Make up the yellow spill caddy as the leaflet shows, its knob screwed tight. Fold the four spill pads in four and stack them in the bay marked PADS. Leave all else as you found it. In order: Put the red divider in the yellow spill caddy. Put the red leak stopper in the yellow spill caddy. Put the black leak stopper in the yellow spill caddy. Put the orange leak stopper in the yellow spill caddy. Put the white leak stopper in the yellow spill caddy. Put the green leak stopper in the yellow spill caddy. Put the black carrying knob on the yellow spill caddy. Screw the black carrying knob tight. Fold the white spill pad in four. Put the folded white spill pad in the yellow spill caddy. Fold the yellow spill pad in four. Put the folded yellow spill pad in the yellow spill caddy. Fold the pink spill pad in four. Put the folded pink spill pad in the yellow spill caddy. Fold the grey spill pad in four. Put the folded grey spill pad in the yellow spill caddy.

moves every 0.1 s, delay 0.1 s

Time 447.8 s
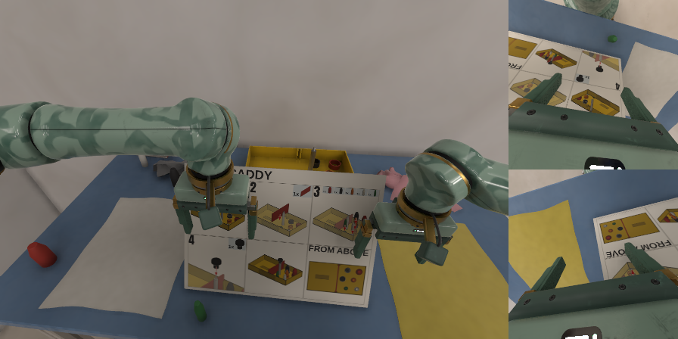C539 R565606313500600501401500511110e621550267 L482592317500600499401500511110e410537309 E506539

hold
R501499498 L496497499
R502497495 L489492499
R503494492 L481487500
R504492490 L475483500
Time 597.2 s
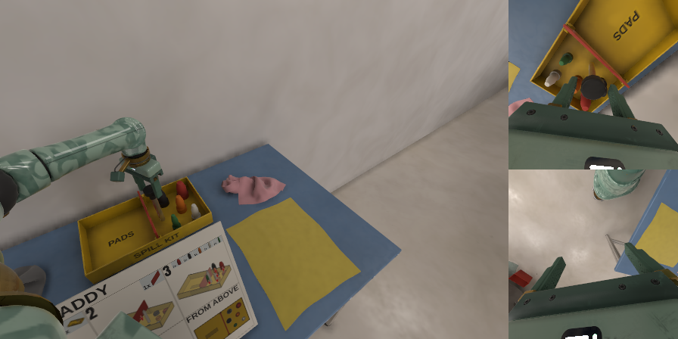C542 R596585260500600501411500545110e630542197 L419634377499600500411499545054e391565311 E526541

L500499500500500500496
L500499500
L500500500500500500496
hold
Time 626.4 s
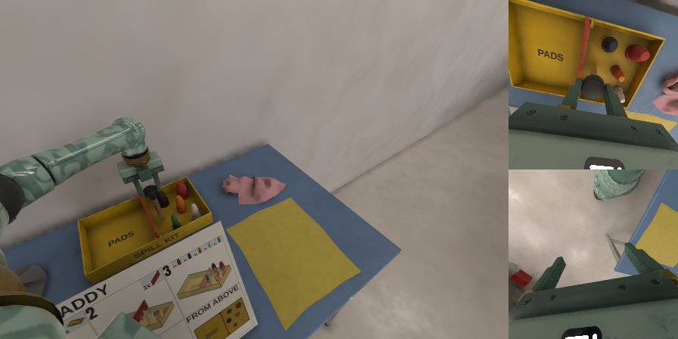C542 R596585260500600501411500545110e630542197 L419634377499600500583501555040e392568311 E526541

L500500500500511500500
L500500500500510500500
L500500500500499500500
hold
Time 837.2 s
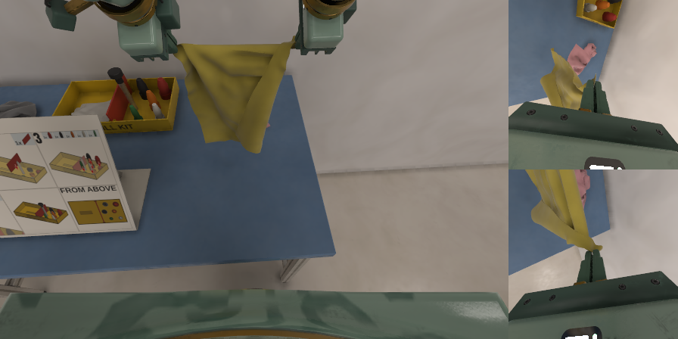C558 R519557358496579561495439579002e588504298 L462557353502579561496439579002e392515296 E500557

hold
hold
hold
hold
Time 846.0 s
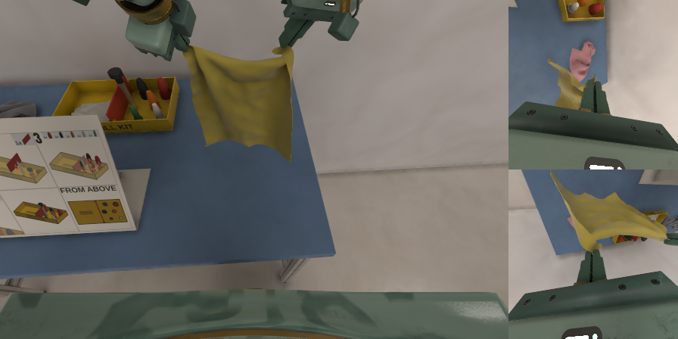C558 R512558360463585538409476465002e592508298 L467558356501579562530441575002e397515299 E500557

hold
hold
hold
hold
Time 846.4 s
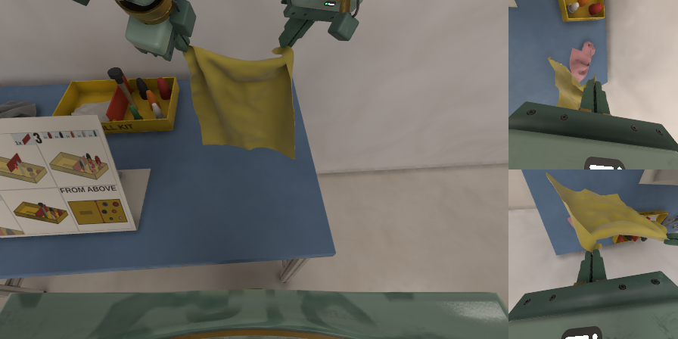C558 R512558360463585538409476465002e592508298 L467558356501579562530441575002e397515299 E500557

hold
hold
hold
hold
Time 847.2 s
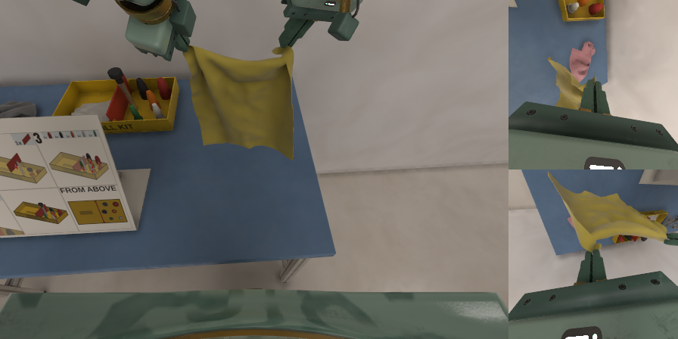C558 R512558360463585538409476465002e592508298 L467558356501579562530441575002e397515299 E500557

hold
hold
hold
hold
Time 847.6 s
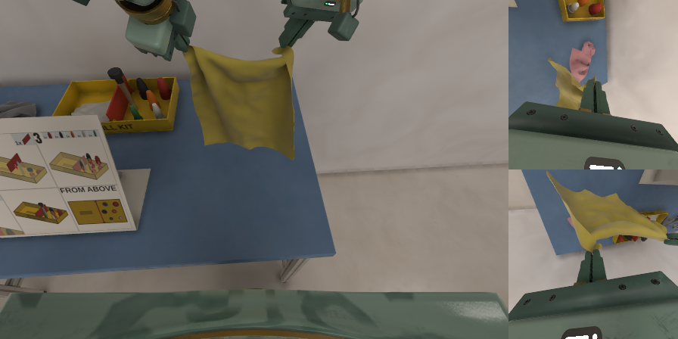C558 R512558360463585538409476465002e592508298 L467558356501579562530441575002e397515299 E500557

hold
hold
hold
hold
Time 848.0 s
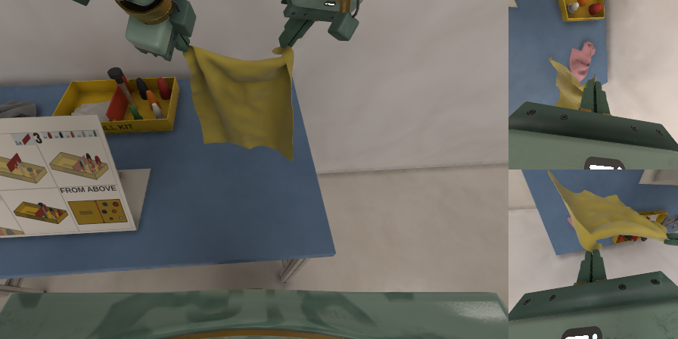C558 R512558360463585538409476465002e592508298 L467558356501579562530441575002e397515299 E500557

hold
hold
R501500493499501499500 L500499493499500500500
R501500486498502499500 L500499486498500499500
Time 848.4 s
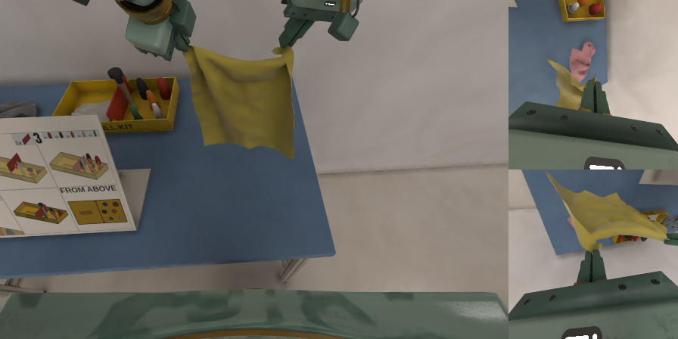C558 R512558360463585538409476465002e592508298 L467558356501579562530441575002e397515299 E500557

R501500482497501499500e502491495 L500500482497499499500
R501500481496501498500e502492495 L500500481496499499500
R501500481496502498500e502494496 L500500481495499499500
R501501480496502498500 L500501480495498498500
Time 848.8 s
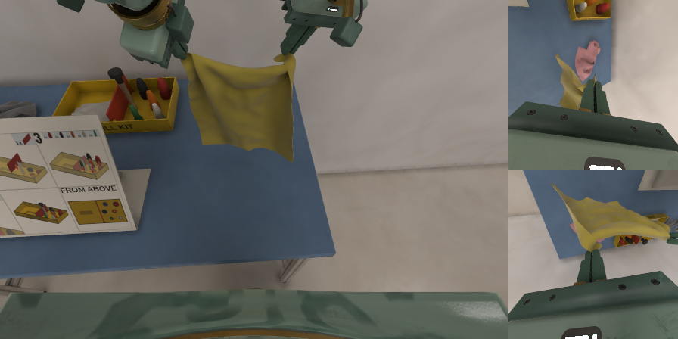C558 R513558353466587535408477468002e593505296 L466558349502581558528444578002e395513298 E500557

R501501479496502499500 L500501479495498498500
R501502478495502499500 L500502477494498499500
R501502477495502498500 L500502476494498499500
R501502477495503498500 L500502477494498498500
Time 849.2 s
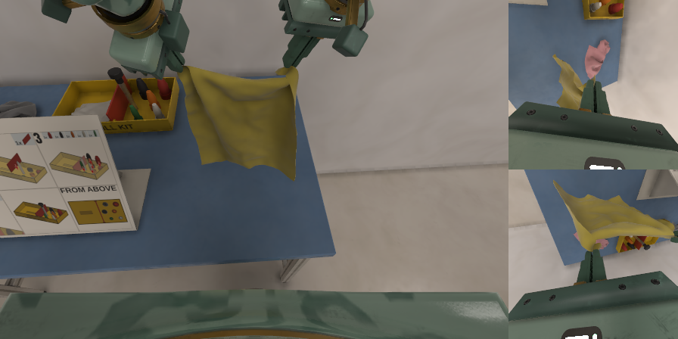C558 R513559344468590531407476473002e595504295 L466559340502585552525449582002e394511296 E500557

R501502476494503498500 L499502476493498498500
R500502475494502498500 L500503474493498498500
R501503472494503498500 L500503472493498498500
R501503470493504498500 L500503470492497498500
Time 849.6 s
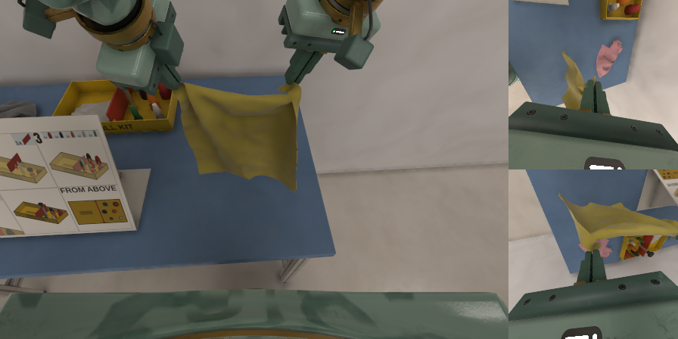C558 R513560334472593525405477479002e595502293 L466560329503590544521456587002e392508293 E500557

R501503467492504497500 L500504468490496498500
R501504466491504497500 L500505466490496498500
R500506470492504498500 L500505469491497498500
R500508475493504498500 L500507475492497499500
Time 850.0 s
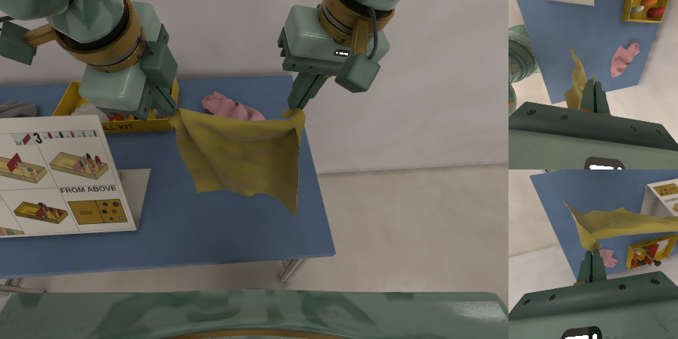C558 R513562320477596516403478487002e596500292 L465562315503594533515467593002e391505291 E500557

R501511487495502499500 L500512487494498499500
R501515498 L499515498
R500517510e497505505 L498517510499499500500
R499516518e495505506 L498517517501498500500
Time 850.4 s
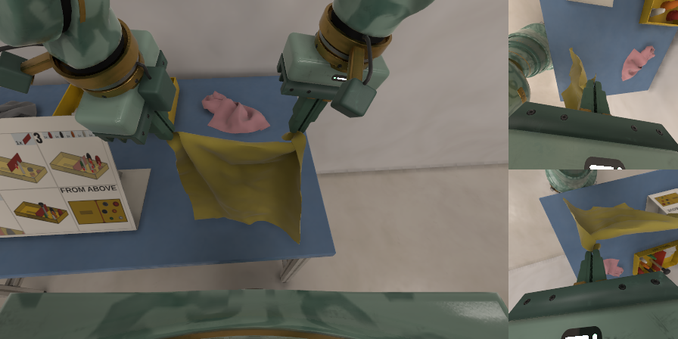C558 R514567314478597509403479492002e595502293 L465566309504597525512475596002e390507291 E500557

R499515522502501500500e493509508 L498516522502497499500
R499513524503501500500e494510508 L498513524502495499500
R498512524e493509508 L498512524502494499500
R498513524502500500500e493507507 L498513524503495498500
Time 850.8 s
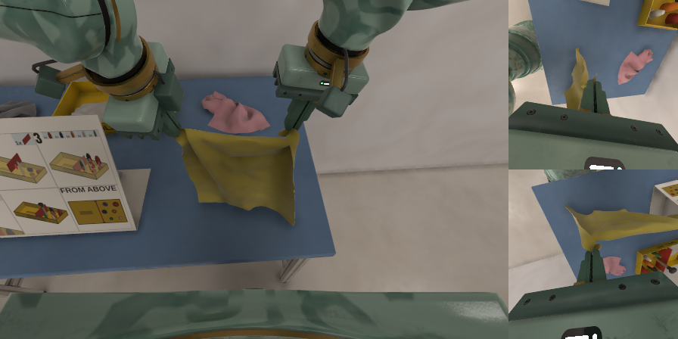C558 R513574323479597511402479492002e593505296 L464573318504596526507474596002e391513294 E500557

R499514522502500500500 L498514523503495498500
R498514522502500500500 L498514522502494498500
R499515521 L499514521502495499500
R499515520 L499515520502496499500
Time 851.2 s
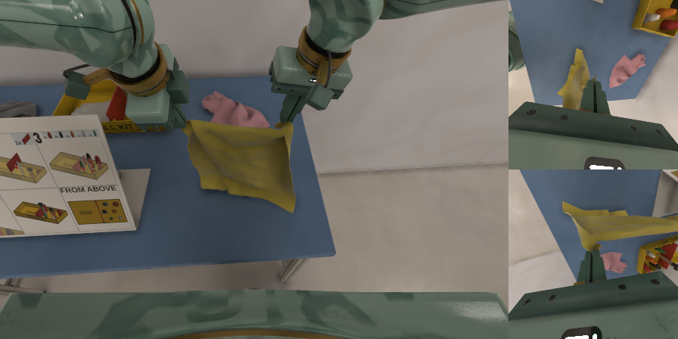C558 R513580333479597513402480492002e590509300 L464579328504596529498471596002e391518296 E500557

R499515519502500500500 L498516519502498499500
R498515518 L498516518502500500500
R498516517 L498516517502500500500
R499517517501501501500 L499516517502500500500
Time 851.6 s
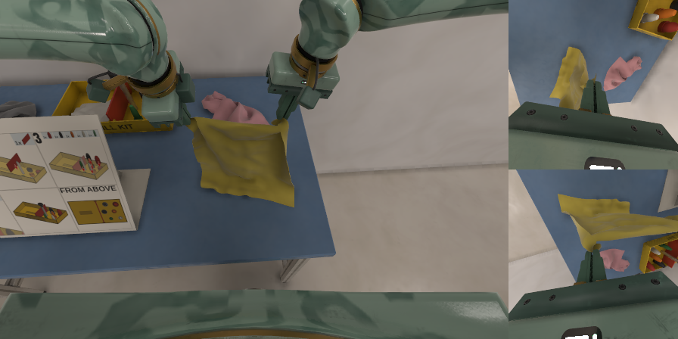C558 R512587342479597514402480491002e586514303 L463587337503595531495469595002e393524299 E500557

R500516516 L499516516502500500500
R499515514501500500500 L499516514502500500500
R499516513 L499515513502500500500
R499515513501500500500 L498515512502500500500
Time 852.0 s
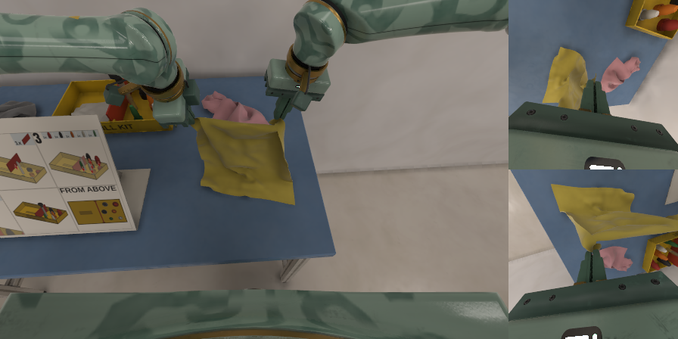C558 R512594349478596515402480491002e583519306 L463594344504594533495467594002e394530300 E500557

R499515512 L499516511
R500515510 L499515511502500500500
R500514509 L499514510
R499514509 L499513508502500500500
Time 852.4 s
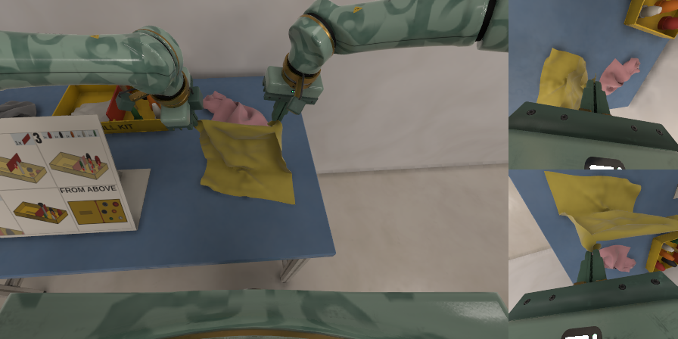C558 R511601355478596516402480491002e580525308 L463601350504593536496465593002e396535301 E500557

R499513508 L499513507
R500512506 L500512506502500500500
R500506504 L500506504
R500502501
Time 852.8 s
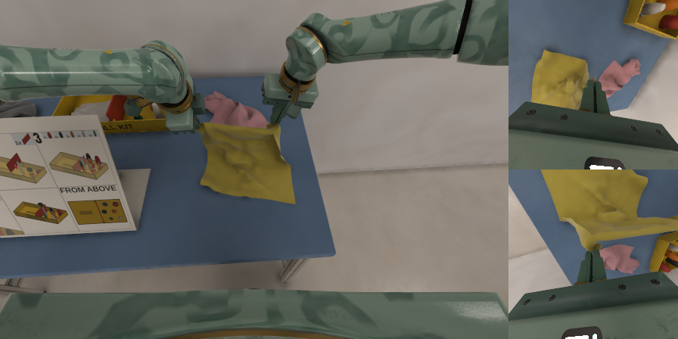C558 R511607358478596516402480491002e578529309 L463607354504593538496463593002e397539302 E500557

hold
hold
hold
hold
